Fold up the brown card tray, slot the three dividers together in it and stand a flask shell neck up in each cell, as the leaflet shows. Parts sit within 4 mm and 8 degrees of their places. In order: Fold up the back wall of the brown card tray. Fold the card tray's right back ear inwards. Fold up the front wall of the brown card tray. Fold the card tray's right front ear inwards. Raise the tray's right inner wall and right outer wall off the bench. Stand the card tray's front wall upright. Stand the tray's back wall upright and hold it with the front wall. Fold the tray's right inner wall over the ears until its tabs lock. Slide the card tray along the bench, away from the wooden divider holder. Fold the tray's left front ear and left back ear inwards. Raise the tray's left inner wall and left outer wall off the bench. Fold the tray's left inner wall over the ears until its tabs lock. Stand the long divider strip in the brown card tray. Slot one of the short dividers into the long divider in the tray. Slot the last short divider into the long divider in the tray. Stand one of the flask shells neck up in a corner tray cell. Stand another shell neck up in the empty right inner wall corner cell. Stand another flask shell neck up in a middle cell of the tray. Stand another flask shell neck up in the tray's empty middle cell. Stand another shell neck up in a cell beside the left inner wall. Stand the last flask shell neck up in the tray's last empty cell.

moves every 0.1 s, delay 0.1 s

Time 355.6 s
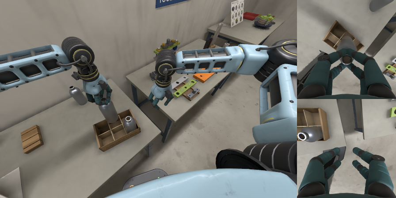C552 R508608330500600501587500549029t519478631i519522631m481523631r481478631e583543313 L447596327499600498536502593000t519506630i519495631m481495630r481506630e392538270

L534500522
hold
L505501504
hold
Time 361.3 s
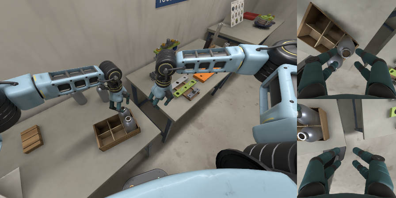C552 R508608330499600501587500549029t519478631i519522631m481523631r481478631e583543313 L459620335500600500536500593041t519528631i519471631m481471631r481528631e406550281

L500482498
hold
hold
hold
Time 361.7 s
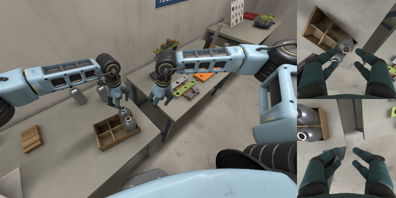C552 R508608330499600501587500549029t519478631i519522631m481523631r481478631e582543313 L459614335500600500535500593041t519528631i519471631m481471631r481528631e405546281

hold
B502502500
B509510500
B518520500
B528531500
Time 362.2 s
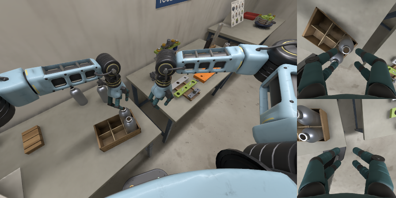C552 R507608330499600501587501549029t519478631i519522631m481523631r481478631e582543314 L458614335499600500536500593041t519528631i519471631m481471631r481528631e405546281

B535539500
B541545499
B543548499
B543548500
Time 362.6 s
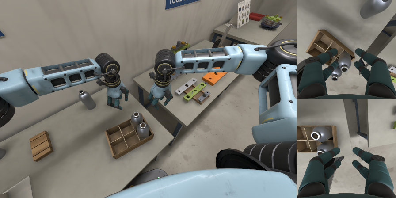C552 R508608330500600501587500549029t519478631i519522631m481523631r481478631e585543312 L458615335500600500535500594041t519528631i519471631m481471631r481528631e409546279

B541546500
B536540500
B529533499
B520523500
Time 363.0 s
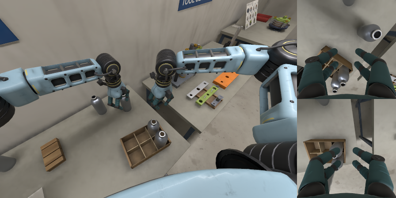C552 R508608329500600501587500549029t519478631i519522631m481523631r481478631e586543312 L459615334500600500536500593041t519528631i519471631m481471631r481528631e409546279

B511512500
hold
hold
hold
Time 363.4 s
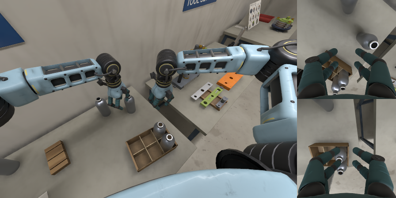C552 R509608329500600501587500549029t519478631i519522631m481523631r481478631e584543313 L459614334500600500536500593041t519528631i519471631m481471631r481528631e406546280

hold
hold
L497501500
hold
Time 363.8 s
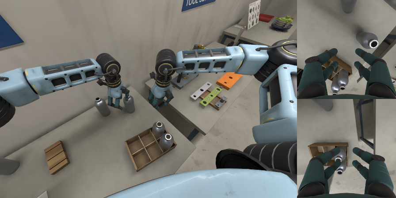C552 R508608330499600500587500549029t519478631i519522631m481523631r481478631e583543313 L459615335500600500536500593041t519528631i519471631m481471631r481528631e406546281

hold
hold
hold
hold
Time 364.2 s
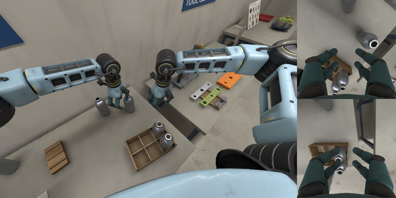C552 R508608330499600501587500549029t519478631i519522631m481523631r481478631e582543313 L458615335500600500536500593041t519528631i519471631m481471631r481528631e405546281

L483501505
L467503512
L446505521
L434507526
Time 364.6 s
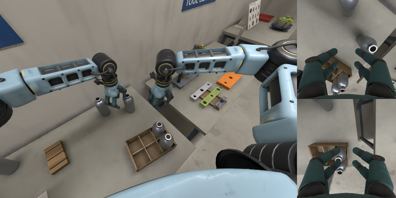C552 R508608330499600501587500549029t519478631i519522631m481523631r481478631e582543313 L453615337500600500536500593041t519528631i519471631m481471631r481528631e404547280

L426508530
L425508530
L433507526
L446505520
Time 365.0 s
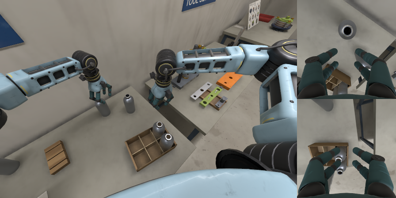C552 R508608330499600501587500549029t519478631i519522631m481523631r481478631e583543313 L430618347501600499536501593041t519528631i519471631m481471631r481528631e400550278

L466503512
hold
hold
L499499500
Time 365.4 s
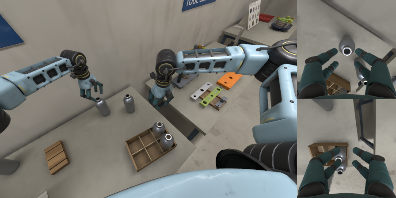C552 R508608330499600501587500549029t519478631i519522631m481523631r481478631e583543313 L419619351501600499536500593041t519528631i519471631m481471631r481528631e400552277

hold
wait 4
L501499498
hold
hold
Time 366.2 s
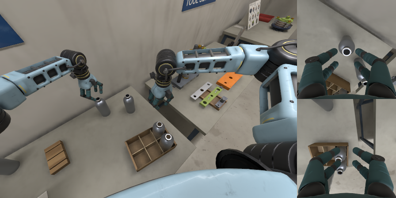C552 R508608330499600501587500549029t519478631i519522631m481523631r481478631e583543313 L419619351500600500536500593041t519528631i519471631m481471631r481528631e400552278

hold
L501508499t500495500i500505500m500505500r500495500
L501517499
L501525499t500495500i500505500m500505500r500495500
L500527498t500495500i500505500m500505500r500495500
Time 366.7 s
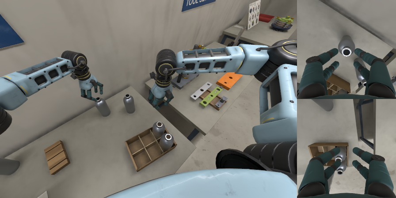C552 R508608330499600501587500549029t519478631i519522631m481523631r481478631e583543313 L419621352500600500536500593034t519525631i519474631m481474631r481525631e400553278

L500523498t500495500i500505500m500505500r500495500
L500517498t500495500i500505500m500505500r500495500
Lt500495500i500505500m500505500r500495500
L500504499t500495500i500505500m500505500r500495500
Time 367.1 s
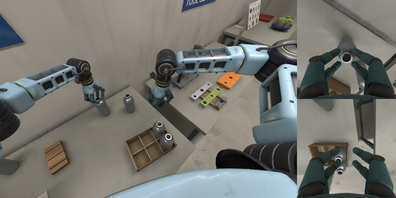C552 R508608330499600501587500549029t519478631i519522631m481523631r481478631e583543313 L419629351500600499535501593023t519519631i519480631m481480631r481520631e402557278

Lt500495500i500505500m500505500r500495500
Lt500495500i500505500m500505500r500495500
Lt500495500i500505500m500505500r500495500
Lt500495500i500505500m500505500r500495500
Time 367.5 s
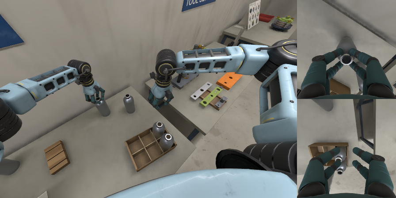C552 R508608330499600501587500549029t519478631i519522631m481523631r481478631e583543313 L419630351500600500536500593012t519513631i519485631m481485631r481514631e402557279

Lt500495500i500505500m500505500r500495500
Lt500495500i500505500m500505500r500495500
Lt500495500i500505500m500505500r500495500
Lt500500499i500501500m500505500r500495500
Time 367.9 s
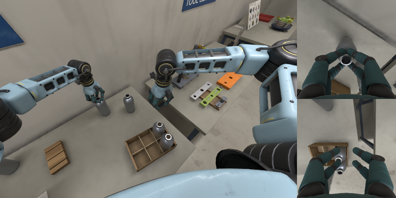C552 R508608330499600501587500549029t519478631i519522631m481523631r481478631e583543313 L419630352500600500536500593001t519507632i519490631m481491631r481508631e402557278

Lt500497499i500504499m500503499r500497499
Lt499493497i500509496m500508496r500492496
hold
Lm500508496
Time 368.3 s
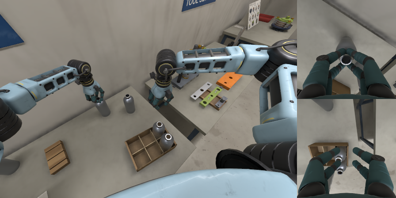C552 R508608330499600501587500549029t519478631i519522631m481523631r481478631e583543313 L419630352500600500536500593000t519506631i519492631m481492631r481506631e402557279

L501497498i500508496
L501491498
L510484490500501500500
L528478476500503500500t500494497i500509496m500509496r500493496
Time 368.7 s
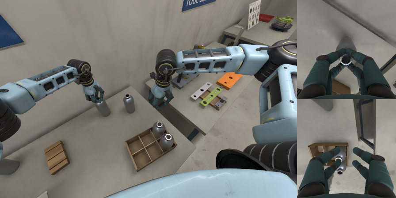C552 R508608330499600501587500549029t519478631i519522631m481523631r481478631e583543313 L419629351500600500536500593000t519505631i519492631m481492631r481505631e402557278

L546475462500504500500t500493497i500510496m500510496r500491496
L557473453500505499500i500512495m500511495r500490495
L560473450500506499500t500492496i500513494m500512494r500489494e491479493
L560473450499506499500t499491496i500514493m500513494r500488494
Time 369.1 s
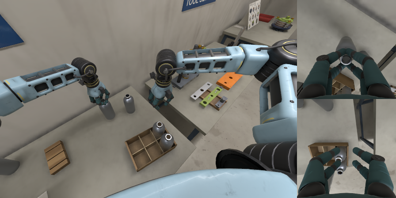C552 R508608330499600501587500549029t519478631i519522631m481523631r481478631e583543313 L433622341500600501540499592000t519504631i519493631m481493631r481505630e396552275

L560474450499506500500t499490495i500515492m500514493r500486493
L560474450499506500500i500516492m500515493
L561474450499506500500
L561474449499506499500
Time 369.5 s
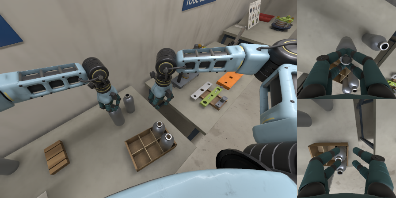C552 R508608330499600501587500549029t519478631i519522631m481523631r481478631e583543313 L453613325500600501546499589000t519504631i519493631m481494630r481505630e396544274

L561474449499506499500
L560474450499506499500
L560474450499506500500
L560474450499506500500
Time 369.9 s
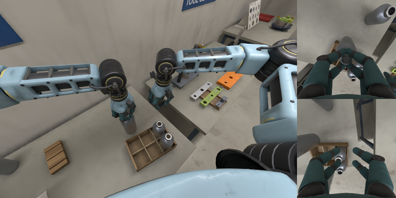C552 R508608330499600501587500549029t519478631i519522631m481523631r481478631e583543313 L472605310500600501552499586000t519504631i519493631m481494631r481505630e402540277

L561474450499506500500
L561474450499506499500
L554480454499506499500
L542489464
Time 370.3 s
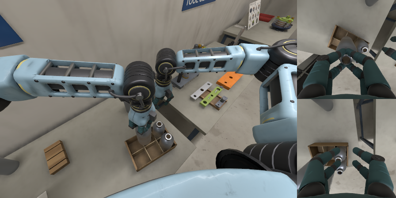C552 R508608330499600501587500549029t519478631i519522631m481523631r481478631e582543313 L492596294500600501557500582000t519504631i519493631m481494631r481505630e414534282

L527497476
L514500487
hold
L501500497500501500500
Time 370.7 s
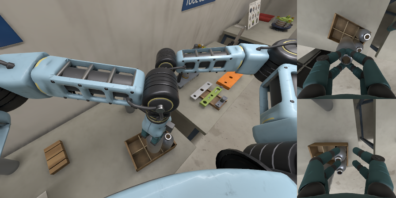C552 R508608330499600501587500549029t519478631i519522631m481523631r481478631e582543314 L500595287500600500559500581000t519504631i519493631m481494631r481505630e424533285

L500499498500501500500
hold
hold
hold
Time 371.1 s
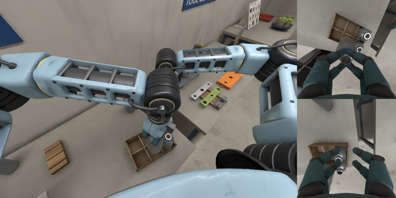C552 R508608330499600501587500549029t519478631i519522631m481523631r481478631e582543313 L501595287500600500560500580000t519504631i519493631m481494631r481505630e425533285

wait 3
L498500498
hold
hold
L499499499
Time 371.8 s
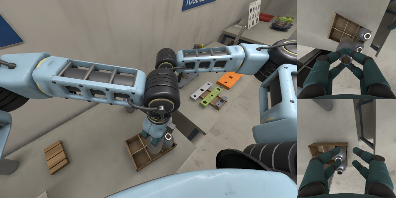C552 R508608330499600501587500549029t519478631i519522631m481523631r481478631e582543313 L501595287500600500560500580000t519504631i519493631m481494631r481505630e424533285

hold
hold
L499511499
L499524499
L499535499
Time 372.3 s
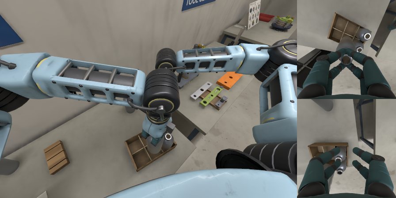C552 R508608330499600501587500549029t519478631i519522631m481523631r481478631e582543313 L501596287500600500560500580000t519504631i519493631m481494631r481505630e425533285

L499537499
L499532499
L499524498
L501514496
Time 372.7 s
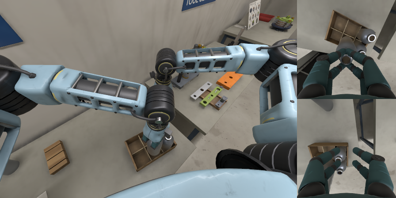C552 R508608330499600501587500549029t519478631i519522631m481523631r481478631e582543313 L501607287500600500560500580000t519504631i519493631m481494631r481505630e426538286

L502507494
hold
L501502496
L500504498
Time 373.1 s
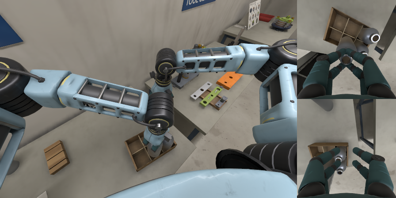C552 R508608330499600501587500549029t519478631i519522631m481523631r481478631e582543313 L501611286500600500560500580000t519504631i519493631m481494631r481505630e427540287

L499506499
L499506499m500515492
hold
hold
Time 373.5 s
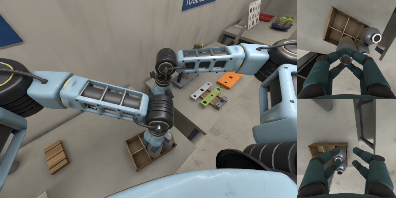C552 R508608330499600501587500549029t519478631i519522631m481523631r481478631e582543313 L501613286500600500560500580000t519504631i519493631m481494631r481505630e427540287

hold
hold
L499512499
L499525500
L498535500
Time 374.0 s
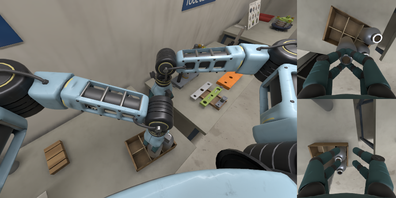C552 R508608330499600501587500549029t519478631i519522631m481523631r481478631e582543313 L501614286500600500560500580000t519504631i519493631m481494631r481505630e427541287

L499535500
L499528499
L499520498
L499511498
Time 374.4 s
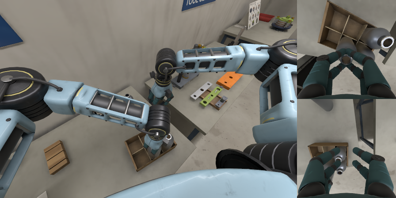C552 R508608330499600501587500549029t519478631i519522631m481523631r481478631e582543313 L501626286500600500560500580000t519504631i519493631m481494631r481505630e429546288

hold
hold
hold
L499501499t500493496i500513493m500511494r500489494
Lt500506499i500500498m500498498r500502498
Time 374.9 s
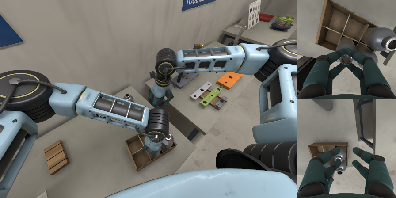C552 R508608330499600501587500549029t519478631i519522631m481523631r481478631e582543314 L501628286500600500560500580000t519504630i519493631m481494630r481505630e429547288

Lt500519501i500484500m500483501r500518501
Lt499523501i500479501m500478501r500523501
Lt499520501i500477501m500480501r500523501
Lt500509500i500488500m500489500r500512500
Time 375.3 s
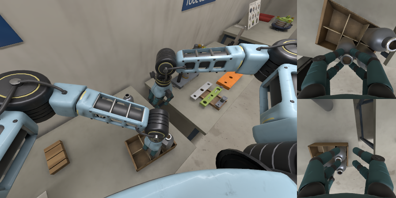C552 R508608330499600501587500549029t519478631i519522631m481523631r481478631e582543314 L501629286500600500560500580020t519519631i519483631m481482631r481517631e429548288

Li500496500r500504500
hold
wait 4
L499496498
L499491498
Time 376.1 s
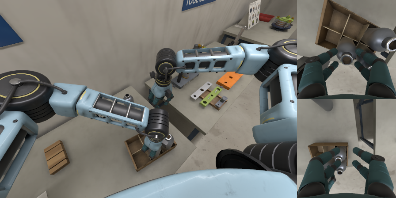C552 R508608330499600501587500549029t519478631i519522631m481523631r481478631e582543313 L501629286500600500560500580041t519529631i519472631m481472631r481528631e429548288

L499481498
L499471499
L485469500
L458477501e457481489
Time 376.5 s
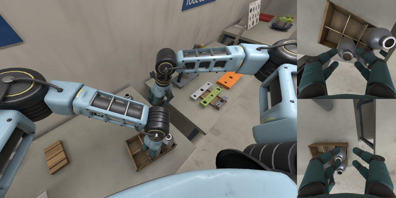C552 R508608330499600501587500549029t519478631i519522631m481523631r481478631e582543313 L501624286500600500560500580041t519529631i519472631m481471631r481528631e428545288

L433488501
L417496500
L411499498
L410500495
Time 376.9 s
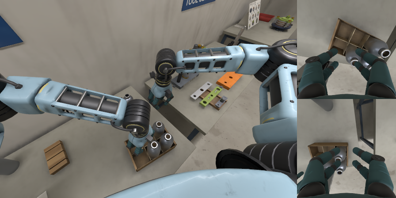C552 R508608330499600501587500549029t519478631i519522631m481523631r481478631e582543314 L484618287501600501560499580041t519529631i519472631m481471631r481528631e411540282

L411500493
L412500491e432499431
L412500489
L412500487
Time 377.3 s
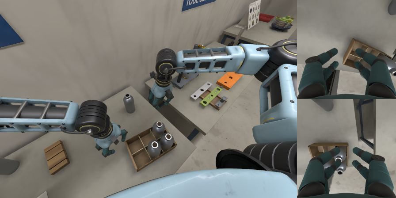C552 R508608330499600501587500549029t519478631i519522631m481523631r481478631e583543313 L456618286501600501560499580041t519529631i519472631m481471631r481528631e386540264

L412500484
L412501481
L413501480
L414501477
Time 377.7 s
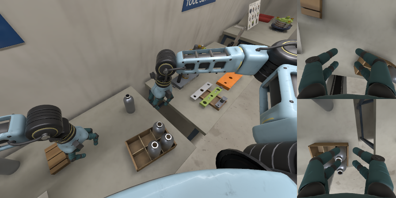C552 R508609330499600501587500549029t519478631i519522631m481523631r481478631e583543314 L428619282502600501560499580041t519529631i519472631m481471631r481528631e370544234

L415501475
L415501472
L415501470
L416500468
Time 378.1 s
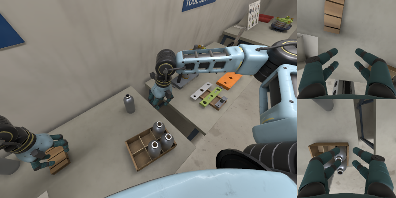C552 R508608330499600501587500549029t519478631i519522631m481523631r481478631e583543314 L400619275502600501560498580041t519528631i519472631m481471631r481528631e370554204

L417500465e521518455
L417500463e519515465
L419501461e516511473
L420501459e512506481
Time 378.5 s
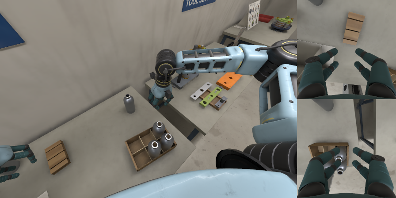C552 R508609330499600501587500549029t519478631i519522631m481523631r481478631e583543314 L373619265502600501560498580041t519528631i519472631m481471631r481528631e377561188

L421500457e509503486
L422500455e505503493
L423500452e502500497
L425500450e499498501
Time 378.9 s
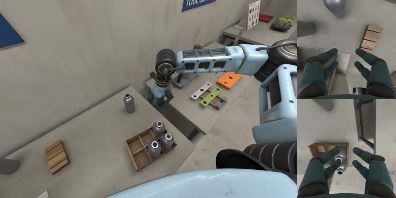C552 R508608330499600501587500549029t519478631i519522631m481523631r481478631e583543314 L348619252502600501560498580041t519528631i519472631m481471631r481528631e381562183

L426500448e495497507
L427499447e492495512
L434499450e489494517
L445499456e489493518
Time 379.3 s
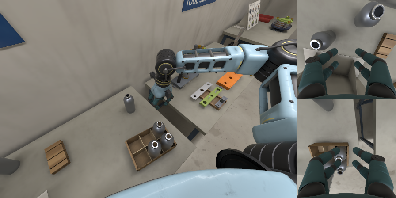C552 R508608330499600501587500549029t519478631i519522631m481523631r481478631e583543314 L324619236502600501560498580041t519528631i519472631m481471631r481528631e380561184

L461499467
L478499480
hold
L498499496499500502500
